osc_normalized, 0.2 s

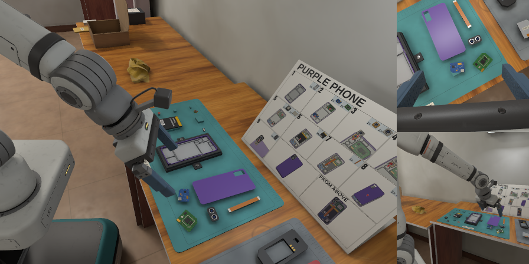R 517 -114 135, 54 -3 -84, -4 -100 1, 110. Base. Camera 529 -441 513, 9 75 -66, 100 -7 6

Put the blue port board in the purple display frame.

[0.002, 0.001, -0.114, 0.000, 0.000, 0.000, -1.00, 0.000, 0.000, 0.000]
